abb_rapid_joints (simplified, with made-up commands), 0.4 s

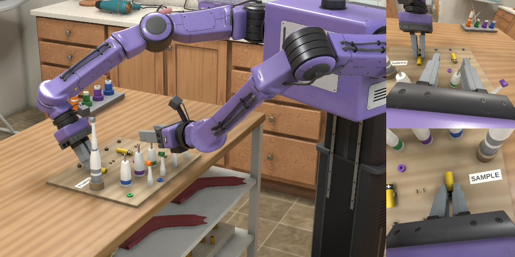R joints 91 33 38 39 14 -99 80, 572 -338 28, -24 52 -82, 91 41 0, 13. L joints 104 -6 43 89 118 -37 12, 453 -233 122, 14 -96 -25, -99 -15 -1, 42. Torso joints 785. Base. Camera 1300 1019 742, -57 -73 -37, -79 62 0
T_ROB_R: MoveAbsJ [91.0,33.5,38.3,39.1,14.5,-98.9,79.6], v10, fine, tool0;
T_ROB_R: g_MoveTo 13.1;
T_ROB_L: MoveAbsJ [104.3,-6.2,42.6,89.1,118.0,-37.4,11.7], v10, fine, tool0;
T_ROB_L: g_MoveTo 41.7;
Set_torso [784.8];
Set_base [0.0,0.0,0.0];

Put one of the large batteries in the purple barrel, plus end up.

T_ROB_R: MoveAbsJ [98.2,36.4,34.2,46.6,11.0,-97.8,84.2], v80, fine, tool0;
T_ROB_R: g_MoveTo 8.3;
T_ROB_L: MoveAbsJ [104.4,-6.2,42.6,89.2,118.1,-37.4,11.6], v10, fine, tool0;
